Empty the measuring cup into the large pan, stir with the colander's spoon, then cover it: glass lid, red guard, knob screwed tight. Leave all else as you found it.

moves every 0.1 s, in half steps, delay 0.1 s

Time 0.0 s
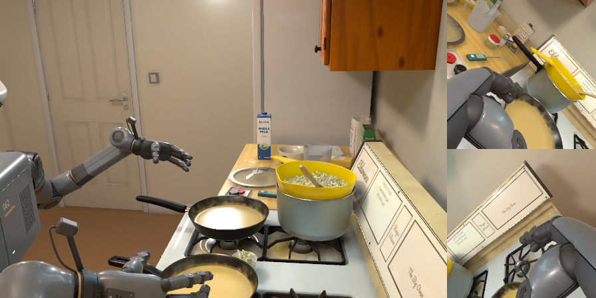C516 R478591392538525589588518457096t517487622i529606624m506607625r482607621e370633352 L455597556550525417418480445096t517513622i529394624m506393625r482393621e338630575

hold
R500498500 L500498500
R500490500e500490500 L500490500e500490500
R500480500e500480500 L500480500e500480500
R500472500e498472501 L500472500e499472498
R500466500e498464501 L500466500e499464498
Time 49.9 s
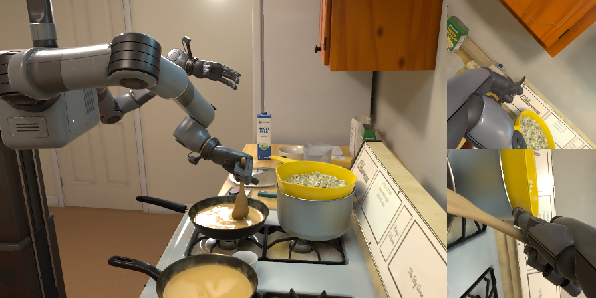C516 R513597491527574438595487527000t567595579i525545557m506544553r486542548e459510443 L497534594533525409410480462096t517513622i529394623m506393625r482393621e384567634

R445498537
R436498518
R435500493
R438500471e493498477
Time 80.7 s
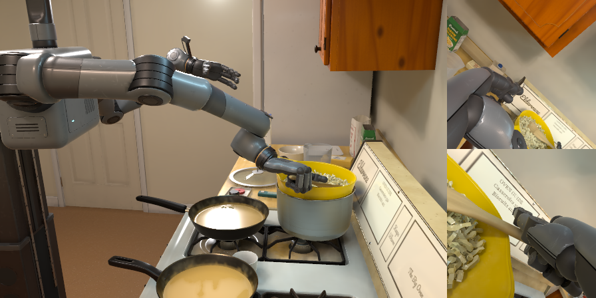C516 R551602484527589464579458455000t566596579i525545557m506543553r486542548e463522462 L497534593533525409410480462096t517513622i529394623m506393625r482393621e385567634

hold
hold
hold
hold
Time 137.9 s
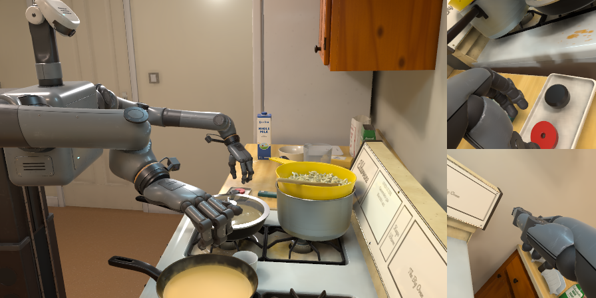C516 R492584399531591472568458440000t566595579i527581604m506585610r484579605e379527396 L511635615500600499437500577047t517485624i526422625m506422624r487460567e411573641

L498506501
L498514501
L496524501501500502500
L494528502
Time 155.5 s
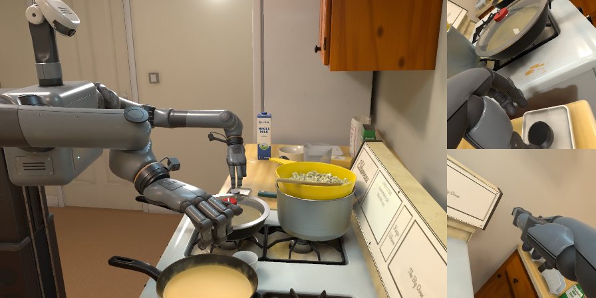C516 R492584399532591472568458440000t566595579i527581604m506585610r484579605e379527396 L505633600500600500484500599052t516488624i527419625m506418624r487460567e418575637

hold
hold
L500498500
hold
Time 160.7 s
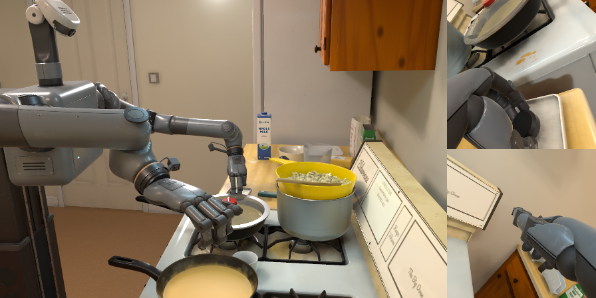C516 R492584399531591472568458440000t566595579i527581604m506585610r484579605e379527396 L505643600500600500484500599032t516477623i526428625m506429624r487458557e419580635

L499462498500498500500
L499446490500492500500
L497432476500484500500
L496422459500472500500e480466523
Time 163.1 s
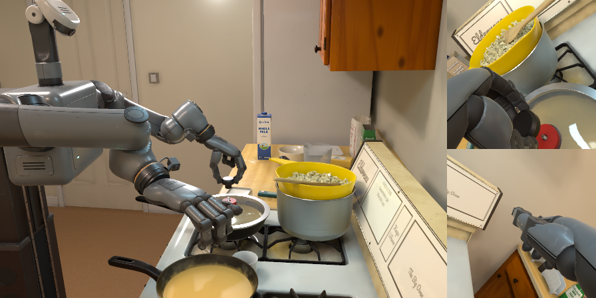C516 R492584399532591472568458440000t566595579i527581604m506585610r484579605e379527396 L500603527501600500400501497032t517477623i526428624m506429624r486457556e446583608

Lm500505499
hold
L500500500
hold
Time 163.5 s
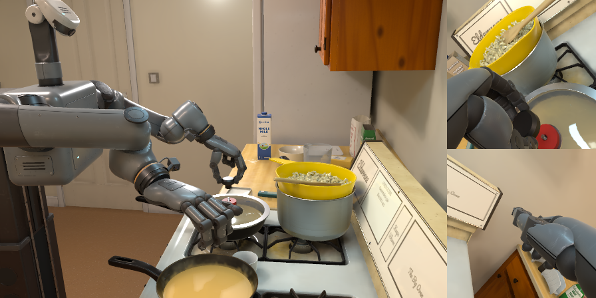C516 R492584399531591472568458440000t566595579i527581604m506585610r484579605e379527396 L500603527500600500400500497032t517477623i526428624m506429624r486457556e446583608

hold
hold
hold
hold
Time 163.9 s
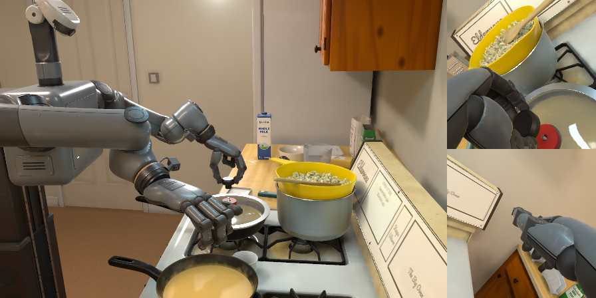C516 R492584399531591472568458440000t566595579i527581604m506585610r484579605e379527396 L500603527500600500400500497032t517477623i526428624m506429624r486457556e446583608

hold
hold
hold
hold
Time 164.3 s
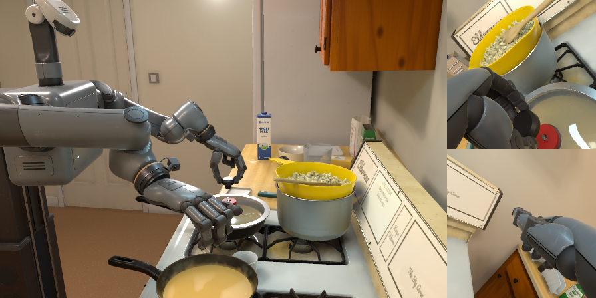C516 R492584399531591472568458440000t566595579i527581604m506585610r484579605e379527396 L500603527500600500400500497032t517477623i526428624m506429624r486457556e446583608

hold
L500506500
L500516503t502488498i499508499
L500526503i499507499m500504499
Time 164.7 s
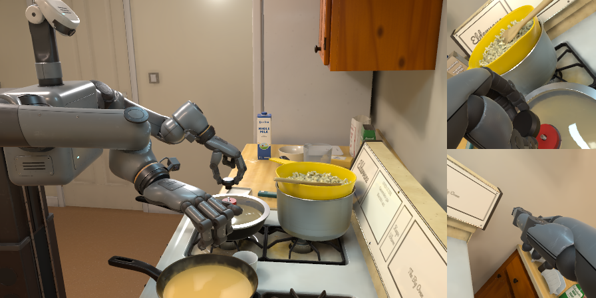C516 R492584399531591472568458440000t566595579i527581604m506585610r484579605e379527396 L500604527500600500400500497032t517477623i526428624m506429624r486457556e446583608

L498530504t502489498
L500524503
L500516500t501489498
hold
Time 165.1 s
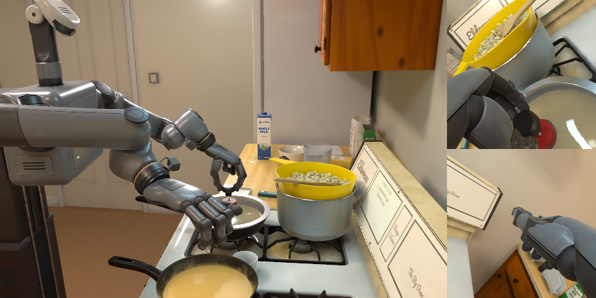C516 R492584399531591472568458440000t566595579i527581604m506585610r484579605e379527396 L500609527500600500400500497032t517478623i526428625m506429624r486457556e444585609

hold
Lt501490498
hold
hold
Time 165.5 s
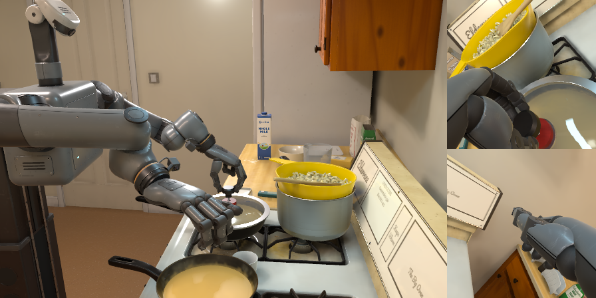C516 R492584399531591472568458440000t566595579i527581604m506585610r484579605e379527396 L500610527500600500400500497033t517478623i526428625m506429624r486457556e443586609

hold
hold
hold
L498504501
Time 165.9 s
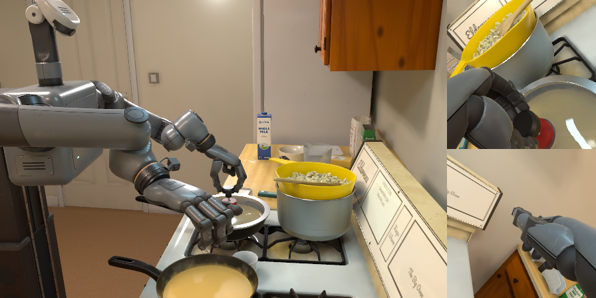C516 R492584399531591472568458440000t566595579i527581604m506585610r484579605e379527396 L500610527500600500400500497033t517478623i526428625m506429624r486457556e443586609

L500508503
L500510503
L500510500
L500510500
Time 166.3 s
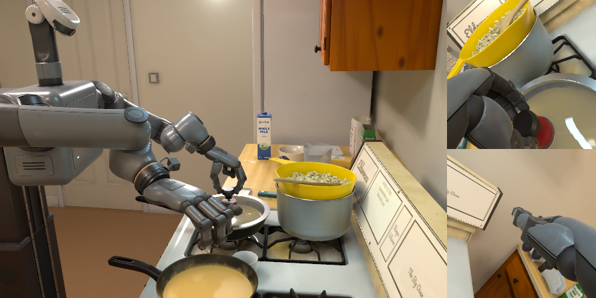C516 R492584399531591472568458440000t566595579i527581604m506585610r484579605e379527396 L500612528500600500400500497033t517478623i526428625m506429624r486457556e443586610

L500510500
L498508501t501489498
L500500500t501487498
Lt501486497i499508498
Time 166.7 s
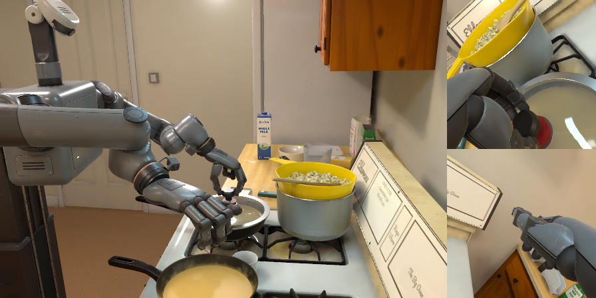C516 R492584399532591472568458440000t566595579i527581604m506585610r484579605e379527396 L500613528501600500400501497032t517478623i526428625m506429624r486457556e442587610

Lm500505498
L498502501m500505499
hold
hold
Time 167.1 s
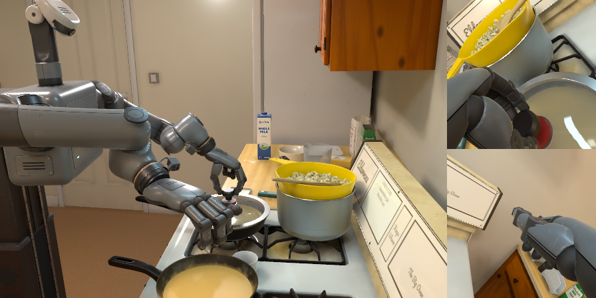C516 R492584399532591472568458440000t566595579i527581604m506585610r484579605e379527396 L500613528500600500400500497032t516477623i526428624m506429624r486457556e442586610

Lt502489498m500504499
Lt502490498i500507499
hold
hold
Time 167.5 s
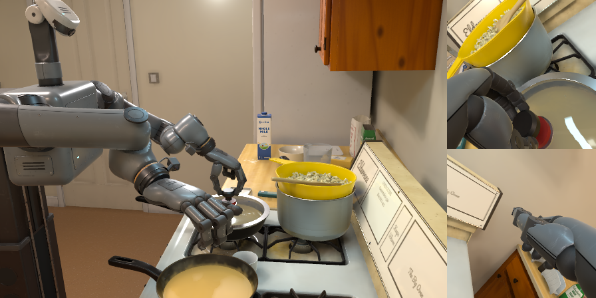C516 R492584399532591472568458440000t566595579i527581604m506585610r484579605e379527396 L500613528500600500400500497033t517478623i526428625m506429624r486457556e442587610

L500500500500516500500
L500500500501542502500
L501500502501568502500
L501500502500590500500
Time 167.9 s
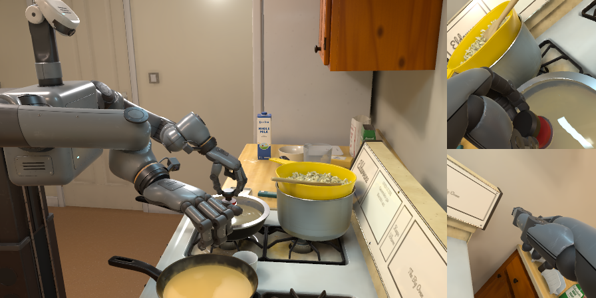C516 R492584399532591472568458440000t566595579i527581604m506585610r484579605e379527396 L500613527500600501402499519033t517478623i526428625m506429624r486457556e441585613

L500500500500602500500t500488498
L500500500500604500500t500486497i499508498m500505498
L500500500498604501500t500485497i499509498
L501500502498604501500t501485497m500506498
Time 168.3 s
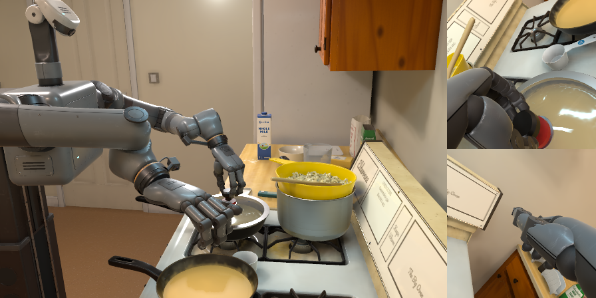C516 R492584399532591472568458440000t566595579i527581604m506585610r484579605e379527396 L500613528500600501442499582032t517477623i526428625m506429624r486457556e439576623

L502498499498604501500
L502498499501606502500
L499502498501606502500
L500498497498606501500
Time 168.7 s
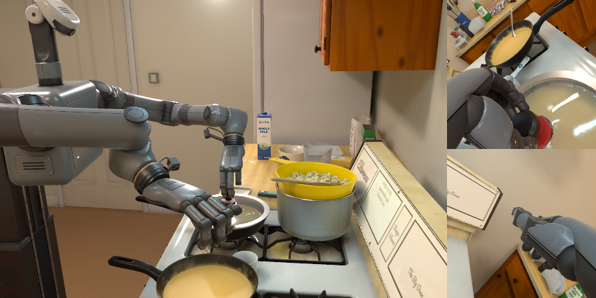C516 R492584399532591472568458440000t566595579i527581604m506585610r484579605e379527396 L500613528500600501518499598032t517477623i526428625m506429624r486457556e447569618

L499498496500606503500
L497500497501606502500
L497500497500594500500
L497500497503576500500e530468437
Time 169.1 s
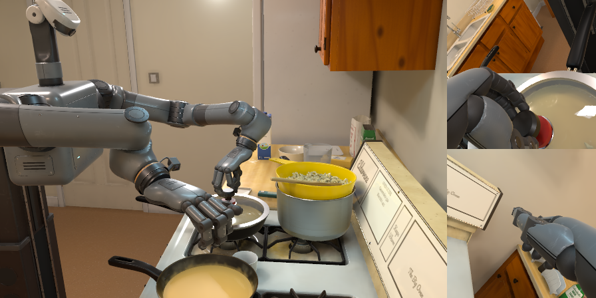C516 R492584399531591472568458440000t566595579i527581604m506585610r484579605e379527396 L500613528500600500583500556032t517478624i526428624m506430624r486457556e458567600

L496498498503550500500e523464459
hold
L498498501500504500500
hold
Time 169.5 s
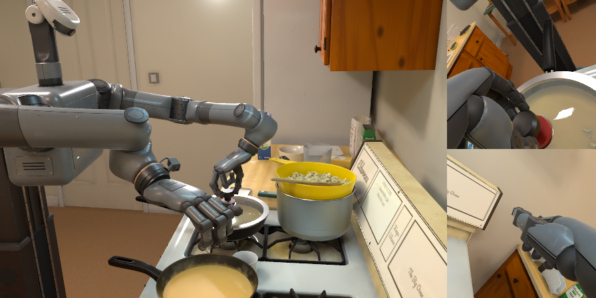C516 R492584399531591472568458440000t566595579i527581604m506585610r484579605e379527396 L500613527499600500596501529032t517478624i526428624m506430624r486457556e462562591

hold
hold
hold
hold
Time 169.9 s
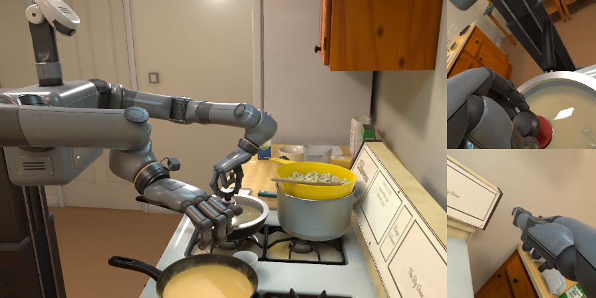C516 R492584399531591472568458440000t566595579i527581604m506585610r484579605e379527396 L500613527499600500596501529032t517478624i526428624m506430624r486457556e462562591

Lt501490498i500506499m500503499
L500496500500494500500t500498500i500501500m500501500
L500496500500470500500t500501500i500499500m500499500
L500498500502442499500t500501500i500499500m500499500
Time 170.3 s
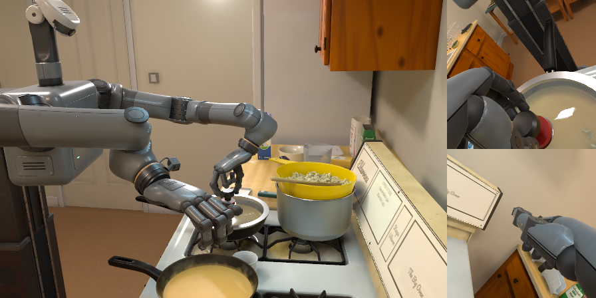C516 R492584399531591472568458440000t566595579i527581604m506585610r484579605e379527396 L500613527499600500594500534034t516479624i526428625m506429624r486457556e462562591

L500498503499418498500t500502500i500498500m500498500e472506575
L500498503499404498500t500502500i500498500m500498500
L500500503500398500500t501504500i500496500m500496500
L500500503497396500500
